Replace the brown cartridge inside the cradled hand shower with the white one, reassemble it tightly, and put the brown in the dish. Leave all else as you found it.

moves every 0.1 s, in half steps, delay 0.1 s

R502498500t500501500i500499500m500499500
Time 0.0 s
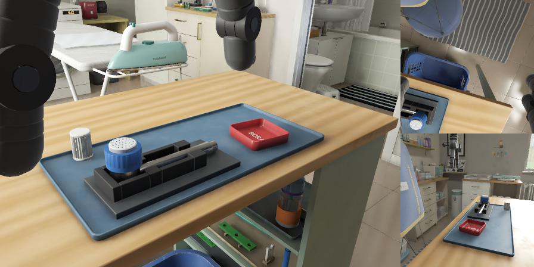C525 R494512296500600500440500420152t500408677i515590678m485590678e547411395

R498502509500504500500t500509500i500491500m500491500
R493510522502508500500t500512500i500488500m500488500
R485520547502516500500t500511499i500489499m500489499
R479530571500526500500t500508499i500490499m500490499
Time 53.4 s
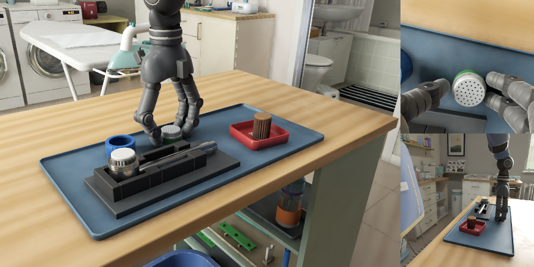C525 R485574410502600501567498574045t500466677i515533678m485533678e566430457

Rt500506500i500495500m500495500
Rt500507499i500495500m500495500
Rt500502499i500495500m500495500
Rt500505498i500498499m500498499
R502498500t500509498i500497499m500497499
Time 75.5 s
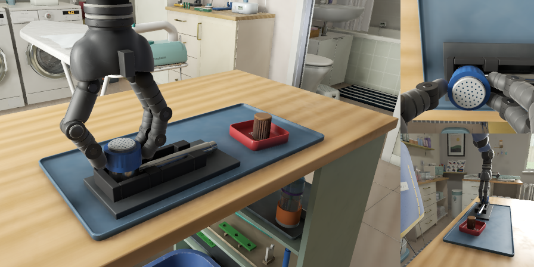C525 R471560363500600500573500569049t500464677i515536678m485535678e552414418

R500498498500488500500t500501500i500499500
Rt500504499i500497499m500497499
R500498498t500507498i500494498m500493498
R500498498500504500500t500508498i500492498m500492498
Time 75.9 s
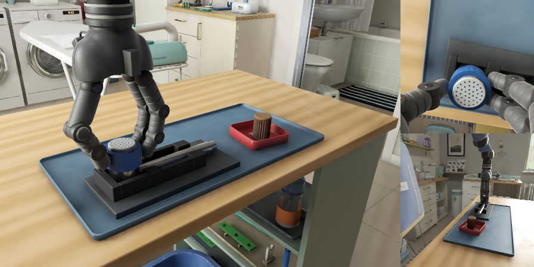C525 R471560363500600500569500572047t500466677i515536678m485534678e552414417

R500498498500522500500t500508498
R500498498500546500500t500509498m500492499
R500498498500572500500e490520525
R500498498500592500500
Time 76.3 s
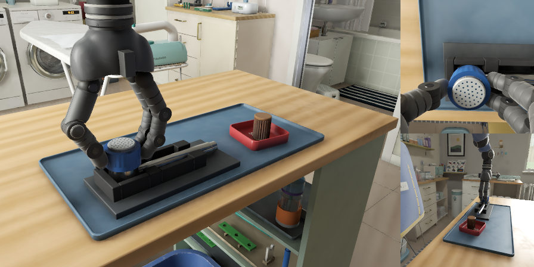C525 R471560363500600500584500554046t500466676i515535678m485534678e551416420

R501498498502602500500
R502500500502604500500e484532533
R502498500502604500500
R501498498500604500500e485532531
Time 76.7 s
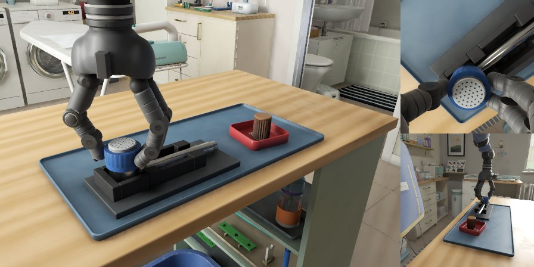C525 R471560364500600500599500483046t500466677i515535678m485534678e549422427

R501500498500604500500
R501500498502602500500
R501500498502600500500e485532522
R501500498500598500500
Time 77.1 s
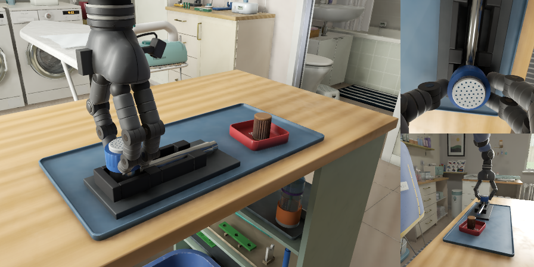C525 R471561364500600500553500415046t500466677i515535678m485533678e545430435

R501498498500598500500e487532524
R501500498500600498500
R503500495500594500500e486530518
R501500496500574500500
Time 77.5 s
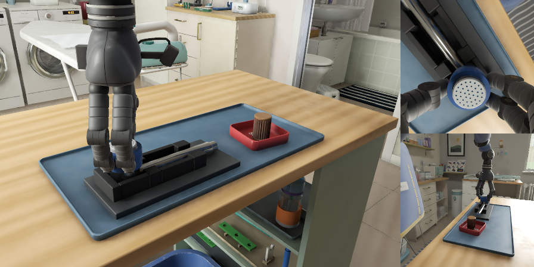C525 R472561364500600500492500400046t500466677i515534678m485533678e544435439

R503500495500552500500
R501500496500526498500
hold
R501500496500500500500
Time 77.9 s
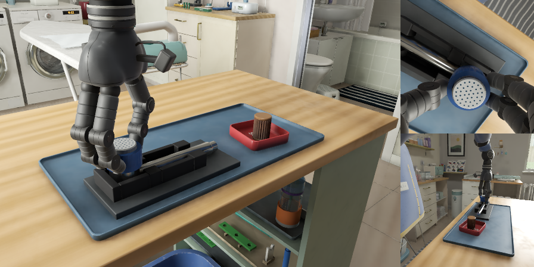C525 R472561364500600500461500408046t500465677i515534678m485533678e542438441

hold
hold
R500500494500540500500t500513497i500492499m500491498e495510505
R502500493500580500500t500522493i500484496m500484495
